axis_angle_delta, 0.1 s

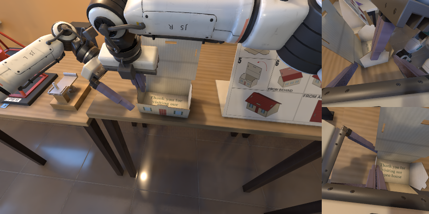R 510 80 66, 36 -4 -93, -12 -99 0, 1. L 514 92 43, -21 -77 -61, -97 26 0, 128. Base. Head 2 49. Camera 148 3 383, 66 3 -75, 4 -100 0

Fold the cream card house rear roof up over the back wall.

right position: 0.0 0.1 -0.3; rotation: 0.29 0.82 0.49 0.4; gripper: 0.0
left position: -0.6 -0.3 -1.0; rotation: -0.40 0.12 0.91 3.8; gripper: 12.7
base: 0.0 0.0 0.0
